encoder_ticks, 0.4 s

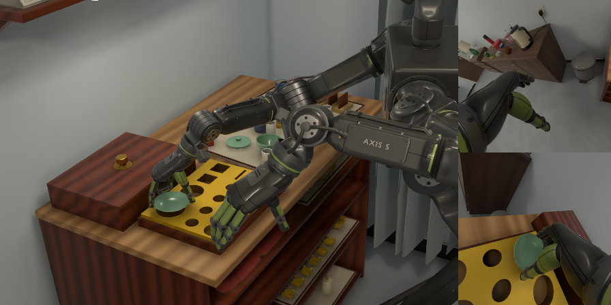R joints 60 -2 -60 57 28 -64 34, 622 68 863, 1 0 -100, 95 31 1, 63, tips 15 -7 125, 15 96 126, 6 45 63, -10 42 56, -22 42 51. L joints 60 113 -47 122 84 -67 41, 341 490 1097, 0 0 -100, -92 -38 0, 96, tips 15 12 123, 21 -106 124, 4 -106 125, -13 -107 122, -28 -104 102. Torso joints 424. Base. Camera 185 1368 1750, 18 -86 -49, -98 -18 -6
2735,2025,1364,2697,2371,1317,2434,63,15,-7,125,15,96,126,6,45,63,-10,42,56,-22,42,51,2734,3331,1513,3442,3005,1280,2514,96,15,12,123,21,-106,124,4,-106,125,-13,-107,122,-28,-104,102,424,0,0,2048

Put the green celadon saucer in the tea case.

2733,2028,1366,2703,2371,1314,2434,47,15,7,127,16,84,128,6,44,63,-10,42,56,-22,42,51,2734,3331,1513,3442,3005,1280,2514,96,15,12,123,21,-106,124,4,-106,125,-13,-107,122,-28,-104,102,424,0,0,2048
